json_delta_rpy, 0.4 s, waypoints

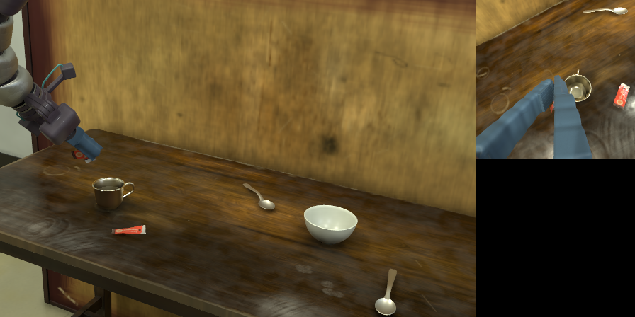R 437 357 122, 63 31 -71, 40 -91 -5, 1. Camera 306 -834 592, 34 86 -37, 94 -34 6

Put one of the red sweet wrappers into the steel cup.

{"arm": {"position": {"x": 14.5, "y": -11.4, "z": -7.6}, "rotation": {"roll": -0.1, "pitch": 0.8, "yaw": -0.4}, "grip": 0.00}}
